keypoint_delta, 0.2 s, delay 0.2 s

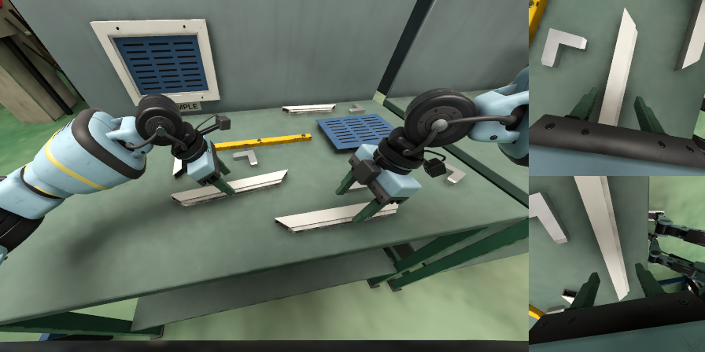R 190 327 222, -25 97 -5, 20 0 -98, 64. L -97 346 308, 40 91 13, 30 0 -96, 64. Base. Head 0 47. Camera 402, 0 73 68, 100 0 0

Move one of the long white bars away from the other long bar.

R500500500 L506532506500500498502500499 B500500500
